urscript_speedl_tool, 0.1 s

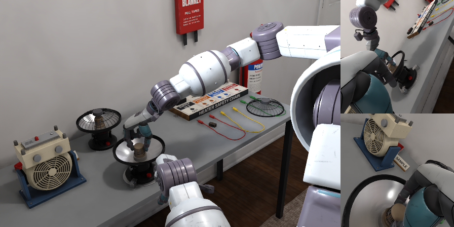R -167 737 1129, -1 100 -2, -94 -1 34, 17, tips 16 32 152, 24 82 155, 9 56 79. L -70 704 848, -32 91 28, 4 30 -95, 46, tips 22 -12 153, 21 -103 155, 9 -54 93. Base. Camera 1632, -3 47 88, 100 6 0

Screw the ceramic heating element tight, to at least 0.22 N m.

speedl(in_tool([-0.006, -0.009, 0.000, -0.01, 0.00, 0.35]), a=5) # right
rq_move(251) # right
set_thumb([0.016, 0.010, -0.010]) # right
set_index([0.000, 0.000, 0.000]) # right
set_middle([0.000, 0.000, 0.000]) # right
speedl(in_tool([0.000, 0.000, 0.000, 0.00, 0.00, 0.00]), a=5) # left
rq_move(156) # left
set_thumb([0.000, 0.000, 0.000]) # left
set_index([0.000, 0.000, 0.000]) # left
set_middle([0.000, 0.000, 0.000]) # left
set_base([0.000, 0.000, 0.00])
